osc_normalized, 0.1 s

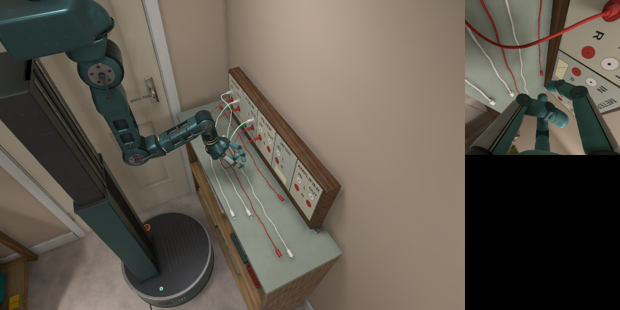R 433 -97 981, 62 -45 -64, 51 -39 76, 24, tips 0 29 106, 14 8 153, -14 8 152. Base. Camera 151 -727 1864, 23 59 -77, 92 -39 -2

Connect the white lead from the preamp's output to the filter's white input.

[-0.068, -0.087, -0.052, 0.001, 0.001, -0.163, 0.67, 0.000, 0.000, 0.000, 0.000, 0.000, 0.000, 0.000, 0.000, 0.000, 0.000, 0.000, 0.000]
